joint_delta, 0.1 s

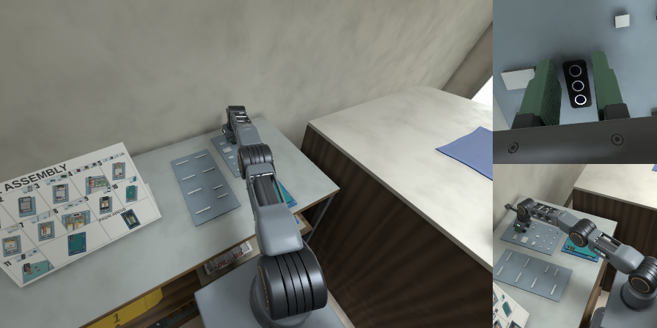R joints 17 78 27 7 57 -20, 742 -195 32, 34 0 -94, 0 -100 0, 30. Torso joints 513. Base. Head -29 47. Camera 10 128 691, 60 -33 -73, -48 -87 0

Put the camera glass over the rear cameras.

R500500500500500499488 B500500500
